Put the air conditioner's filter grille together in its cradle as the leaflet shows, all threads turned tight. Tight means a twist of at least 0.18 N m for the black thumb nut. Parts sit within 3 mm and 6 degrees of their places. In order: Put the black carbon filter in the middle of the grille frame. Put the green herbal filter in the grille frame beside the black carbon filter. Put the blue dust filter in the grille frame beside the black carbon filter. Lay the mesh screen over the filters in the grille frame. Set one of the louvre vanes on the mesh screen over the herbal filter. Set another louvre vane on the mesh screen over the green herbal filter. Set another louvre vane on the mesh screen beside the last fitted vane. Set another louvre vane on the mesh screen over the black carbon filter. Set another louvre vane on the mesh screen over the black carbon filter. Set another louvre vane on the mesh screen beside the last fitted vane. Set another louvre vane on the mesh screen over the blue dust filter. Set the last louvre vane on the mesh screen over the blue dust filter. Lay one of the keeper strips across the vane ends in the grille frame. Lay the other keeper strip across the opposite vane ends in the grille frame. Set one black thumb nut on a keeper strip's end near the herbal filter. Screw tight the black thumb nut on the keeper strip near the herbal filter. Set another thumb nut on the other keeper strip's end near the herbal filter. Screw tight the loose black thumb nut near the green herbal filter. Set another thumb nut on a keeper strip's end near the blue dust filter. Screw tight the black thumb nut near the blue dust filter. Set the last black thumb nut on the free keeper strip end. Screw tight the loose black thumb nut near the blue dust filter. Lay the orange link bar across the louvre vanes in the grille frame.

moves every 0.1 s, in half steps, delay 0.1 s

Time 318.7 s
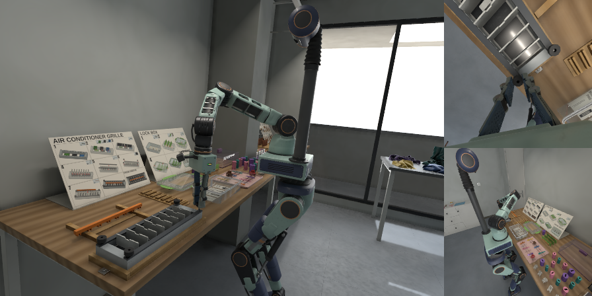C510 R487588467500600500439500579023e498486548

R501510502
R500512500
R500510500
R500510500
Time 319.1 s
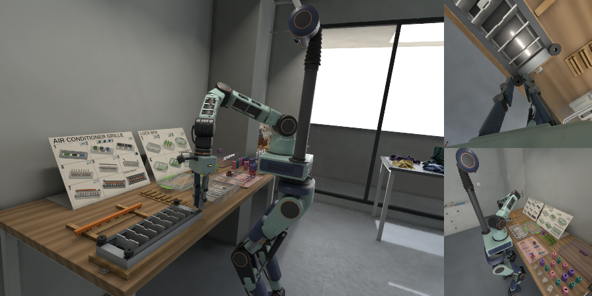C510 R487590467500600500439500579023e498487548

R500510500e496510502
R500506500
hold
hold
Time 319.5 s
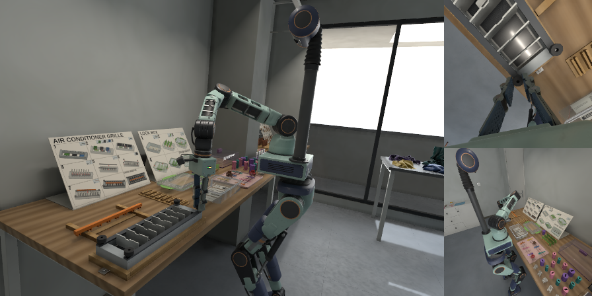C510 R487591467500600500439500579023e497488548

R500504500500524500500
R500504500500554500500
R500506500500582500500
R500506500500606500500e509482490
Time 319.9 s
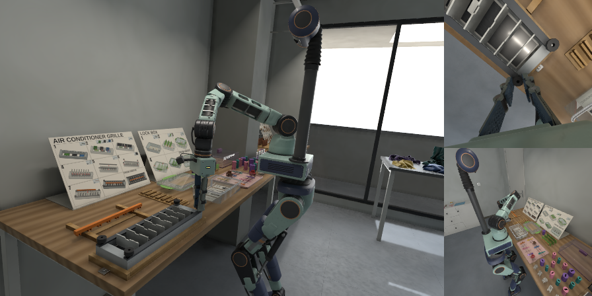C510 R487591467500600500455500589023e498487547

R500506500499616498500
R500506500499618498500
R502506499499618498500
R502506499499618498500e516476482
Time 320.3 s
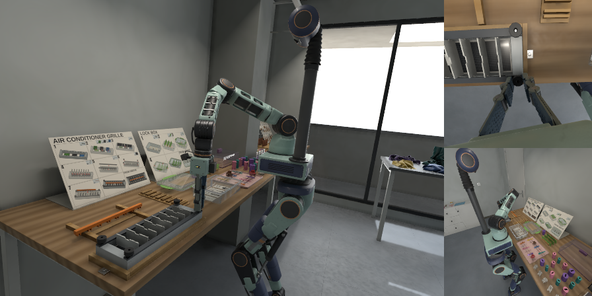C510 R487591467500600500535500594023e500481545

R502506499499618498500
R502506499499618498500
R502506499499618498500e519478479
R502506499499618498500
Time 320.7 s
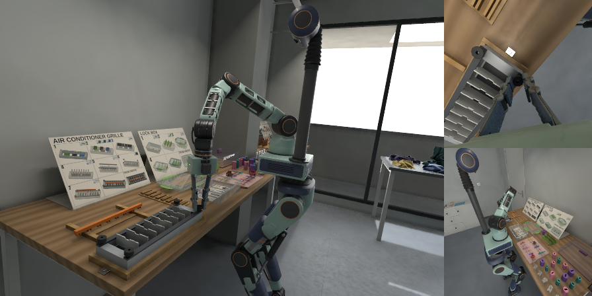C510 R487591467500600500595500533023e505475540

R501506497499620498500
R501506497499616498500
R501506497499618498500e522482474
R501506497499618498500
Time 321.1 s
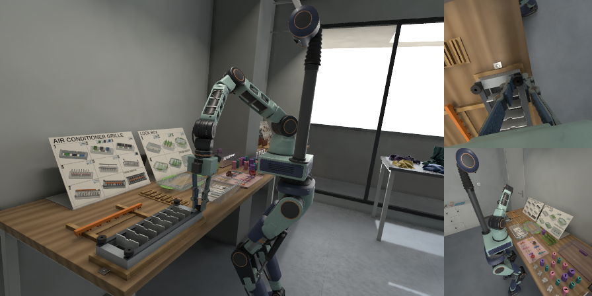C510 R487591467500600500586500448023e510470535

R501506497499618498500
R501506497499618498500
R502506499499620498500e522488476
R502506499499620498500
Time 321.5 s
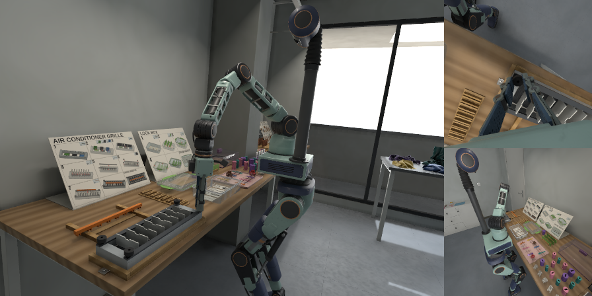C510 R487591467499600500515500401023e516466529

R502506499497618499500
R502506499497616499500
R502506499497620499500
R502506499499620498500
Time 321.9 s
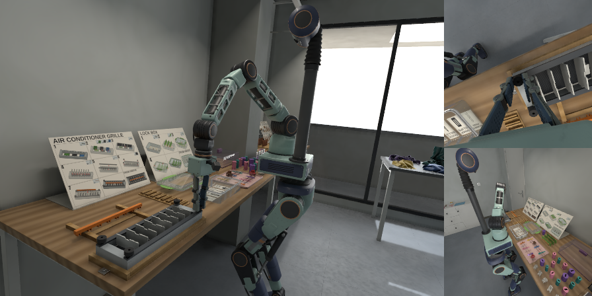C510 R487591467500600500433500425023e521463523

R502506499500618500500
R502506499500614500500e526498474
R502506499500592500500
R502506499500568500513
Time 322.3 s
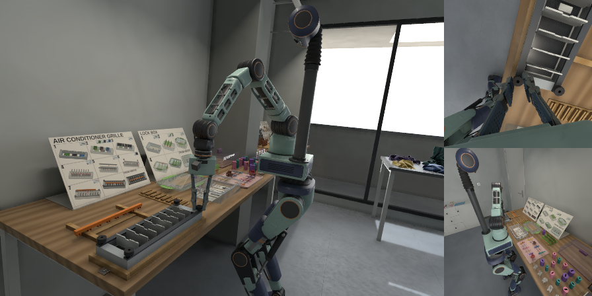C510 R487591467500600500400500503023e527461517

R502506499500538500500
hold
R500500500500502500500
hold
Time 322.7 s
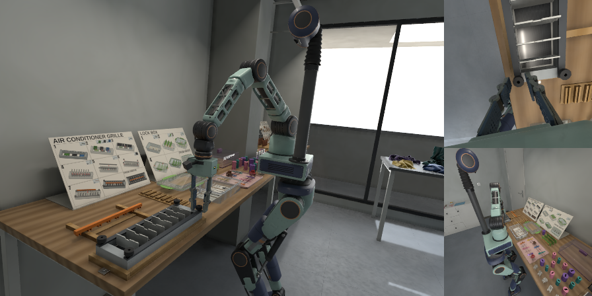C510 R487592467500600500406500535036e530462515

hold
R500498500500476500500
R500498500500446500500
R500500500500418500500
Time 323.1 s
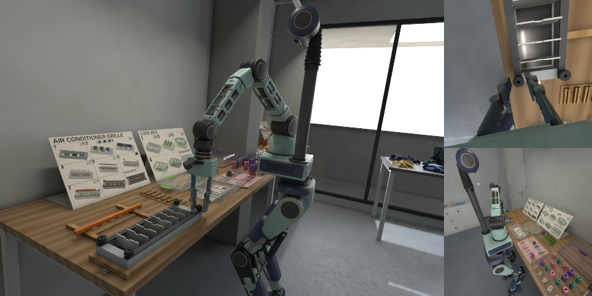C510 R487592467500600500404500528036e529462515

R500502500500396500500
R500500500500386500500
R498500501500384500500e467508531
R500500500500386500500
